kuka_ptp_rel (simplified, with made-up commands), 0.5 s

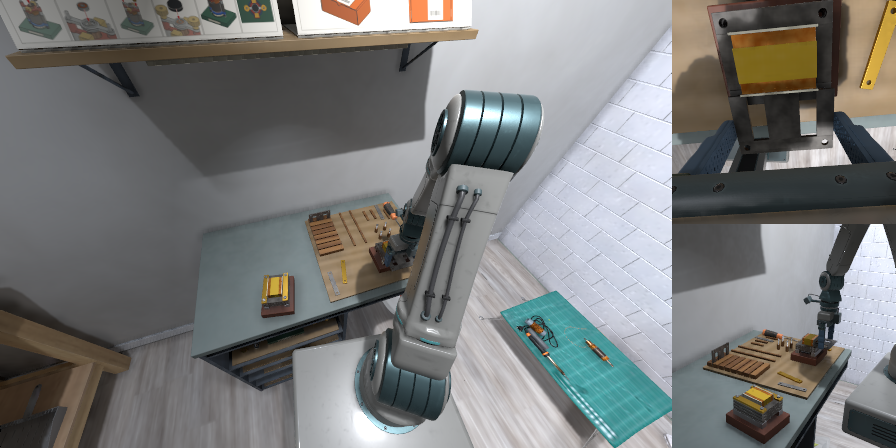R joints 25 25 0 130 0 25 -33, 400 -161 93, 0 0 -100, 13 -99 0, 96. Torso joints 587. Base. Camera 3 137 748, 67 -11 -73, -17 -99 0

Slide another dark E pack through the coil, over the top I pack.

PTP_REL {A1 -0.63, A2 0.89, A3 0.13, A4 -1.35, A5 0.11, A6 0.03, A7 0.63}
GRIP(93.9)
